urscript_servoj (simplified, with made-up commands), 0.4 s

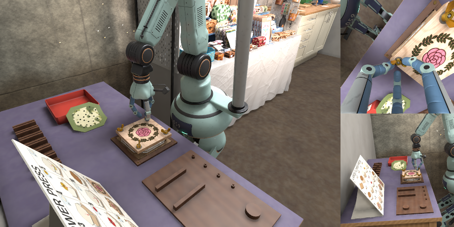R joints -5 -7 138 -2 38 -5, 269 23 67, 0 0 -100, 98 21 0, 22, tips 0 -16 146, 24 7 148, -14 8 146. Torso joints 149. Base. Camera 690 650 560, -56 -62 -54, -75 66 1
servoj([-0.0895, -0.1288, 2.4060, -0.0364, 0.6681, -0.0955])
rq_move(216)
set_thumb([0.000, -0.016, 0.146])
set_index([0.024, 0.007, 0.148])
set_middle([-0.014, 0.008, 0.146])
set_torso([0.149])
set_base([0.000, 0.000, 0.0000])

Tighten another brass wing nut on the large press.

servoj([-0.1019, -0.1263, 2.4033, -0.0422, 0.6618, -0.3263])
rq_move(223)
set_thumb([0.000, -0.018, 0.146])
set_index([0.016, 0.009, 0.146])
set_middle([-0.015, 0.009, 0.146])
set_base([0.000, 0.000, -0.0002])
